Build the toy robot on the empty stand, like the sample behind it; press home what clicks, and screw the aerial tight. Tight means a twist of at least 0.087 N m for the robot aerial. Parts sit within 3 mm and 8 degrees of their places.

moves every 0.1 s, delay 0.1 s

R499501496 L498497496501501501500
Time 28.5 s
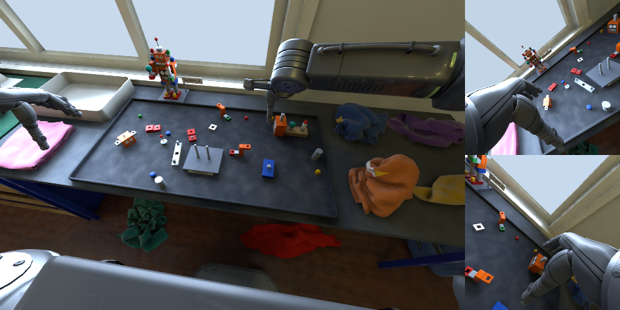C554 R525579355499600503516497599081t513490603i518589604m503590605r489590602l476588586e585523282 L405564319508600498490499401080t513511603i518411604m503410605r489410602l476412586e377511215

hold
L495495497500502502500
L494501497500501499500e485513540
L492505499501501496500e480525540
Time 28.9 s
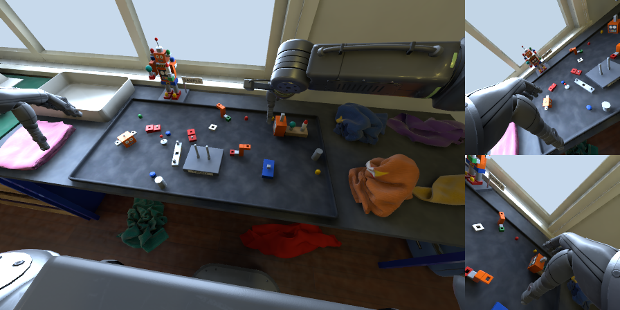C554 R524579354499600503516497599081t513490603i518589604m503590605r489590602l476588586e585523282 L404563320507600498488498401080t513511603i518411604m503410605r489410602l476412586e377512216

L492508501502502494500e475537541
L494512504502503492500e473546545
L499516508502505490500e472555551
L506519513502508490500e473562559
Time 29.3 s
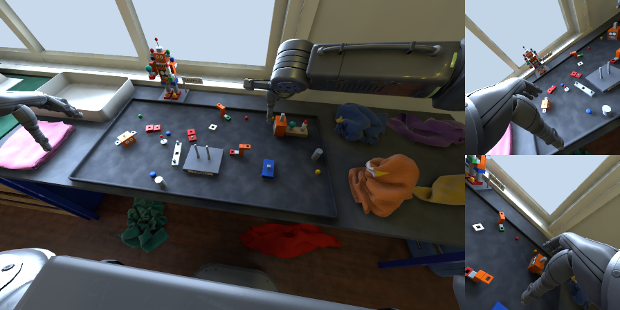C554 R524579354499600503516497599081t513490603i518589604m503590605r489590602l476588586e585523282 L402566322516599500487502401080t513511603i518411604m503410605r489410602l476412586e372522216

L516519520502512490500e476564570
L527516525502515493500e482559583
L536511529502518496500e488552591
L543505531502520500500e496540596
